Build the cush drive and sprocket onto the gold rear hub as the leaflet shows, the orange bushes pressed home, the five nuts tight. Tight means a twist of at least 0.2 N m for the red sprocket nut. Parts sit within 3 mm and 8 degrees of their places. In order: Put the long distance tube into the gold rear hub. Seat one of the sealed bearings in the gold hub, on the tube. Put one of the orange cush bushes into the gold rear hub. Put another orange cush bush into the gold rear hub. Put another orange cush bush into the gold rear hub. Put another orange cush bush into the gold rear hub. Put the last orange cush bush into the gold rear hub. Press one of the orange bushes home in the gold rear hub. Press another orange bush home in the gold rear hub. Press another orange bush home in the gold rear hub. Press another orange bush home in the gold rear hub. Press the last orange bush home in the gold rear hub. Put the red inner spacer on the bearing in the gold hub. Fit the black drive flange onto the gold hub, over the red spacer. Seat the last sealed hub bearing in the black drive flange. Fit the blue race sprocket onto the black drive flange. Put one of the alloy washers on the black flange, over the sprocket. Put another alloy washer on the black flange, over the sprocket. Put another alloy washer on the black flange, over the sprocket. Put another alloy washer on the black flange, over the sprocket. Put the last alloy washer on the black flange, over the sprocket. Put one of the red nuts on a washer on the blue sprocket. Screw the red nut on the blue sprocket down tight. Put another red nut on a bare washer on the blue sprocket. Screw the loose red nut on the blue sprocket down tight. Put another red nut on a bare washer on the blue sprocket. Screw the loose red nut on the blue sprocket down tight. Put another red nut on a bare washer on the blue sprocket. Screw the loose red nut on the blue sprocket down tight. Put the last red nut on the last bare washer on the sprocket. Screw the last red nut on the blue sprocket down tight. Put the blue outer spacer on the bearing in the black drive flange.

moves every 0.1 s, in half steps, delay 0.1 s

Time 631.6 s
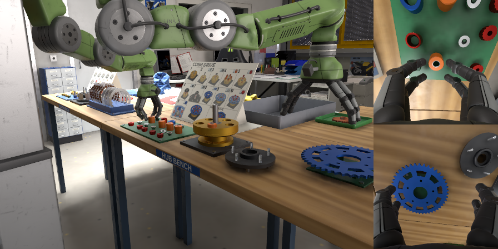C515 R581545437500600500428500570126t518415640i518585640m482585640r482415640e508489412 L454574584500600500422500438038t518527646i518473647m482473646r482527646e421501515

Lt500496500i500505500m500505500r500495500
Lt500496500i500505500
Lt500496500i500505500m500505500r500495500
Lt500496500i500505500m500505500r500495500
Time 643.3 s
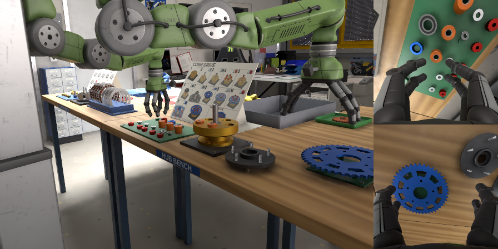C515 R581545437500600500428500570126t518415640i518585640m482585640r482415640e508488412 L466566561500600500452500412038t518527647i518473646m482473647r482527647e421503498

L498538498
L498532498
L498520498
L498510498
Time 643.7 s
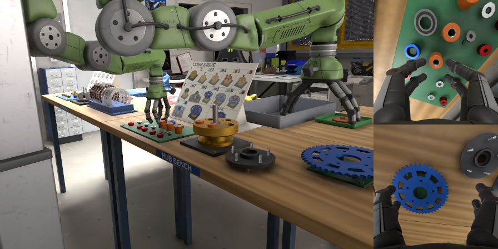C515 R581545437500600500428500570126t518415640i518585640m482585640r482415640e508489412 L467573561500600500452500412038t518527647i518473646m482473647r482527647e421504499

hold
hold
Lt500497500i500502500m500503500r500497500
Lt500495500i500504500m500506500r500494500
Lt500495500i500504500
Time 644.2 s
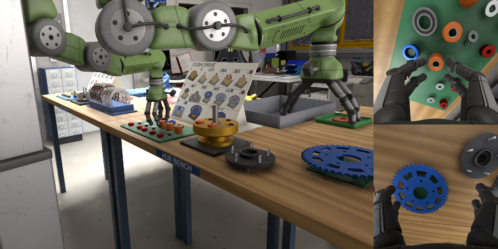C515 R581545437500600500428500570126t518415640i518585640m482585640r482415640e508489412 L467574561500600500452500412036t518525647i518474646m482474647r482526647e421504498

Lt500495500i500504500m500506500r500494500
Lt500495500i500504501m500506500r500494500
Lt500495500i500504501m500506500r500494500
Lt500500499i500499500m500506500r500494500
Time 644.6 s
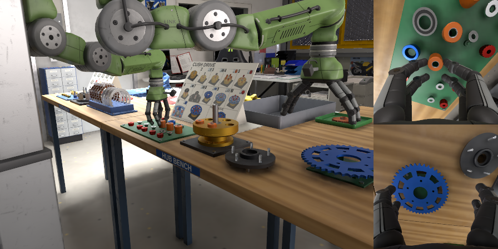C515 R581545437500600500428500570126t518415640i518585640m482585640r482415640e508489412 L467574561500600500452500412027t518520647i518477647m482481647r482519647e421504498

Lt500501499m500506499r500494499
Lm500506499r500494499
Lm500506500r500494500
hold
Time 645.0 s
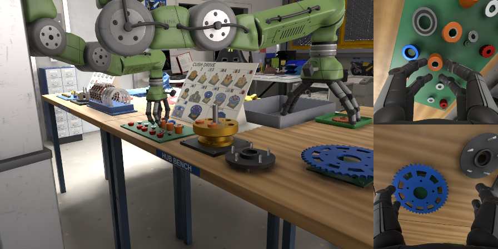C515 R581545437500600500428500570126t518415640i518585640m482585640r482415640e508489412 L467574561500600500452500412029t518521646i518476647m482488646r482512646e421504498

Lm500504500r500496500
Lm500505500r500495500
Lt500499500i500503499m500503499r500497499
Lt500494498i500510497m500508496r500492496
